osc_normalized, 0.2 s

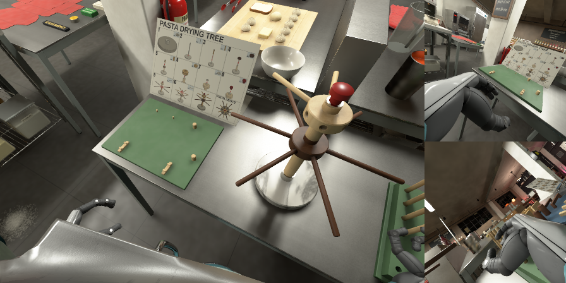R 351 -384 140, 97 23 6, 22 -95 22, 14, tips 18 26 107, 17 67 108, 6 43 74. L 202 324 61, 60 -62 -50, -71 -70 1, 54, tips 15 -12 124, 21 -81 125, 4 -81 125. Base. Camera 113 20 635, 56 16 -81, 27 -96 0

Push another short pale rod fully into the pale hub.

[-0.071, -0.163, -0.109, 0.155, 0.069, -0.154, 0.70, 0.000, 0.000, 0.000, 0.000, 0.000, 0.000, 0.000, 0.000, 0.000, 0.000, 0.000, 0.000, 0.000, 0.000, 0.000, -0.12, 0.000, 0.000, 0.000, 0.000, 0.000, 0.000, 0.000, 0.000, 0.000, 0.000, 0.000, 0.000]
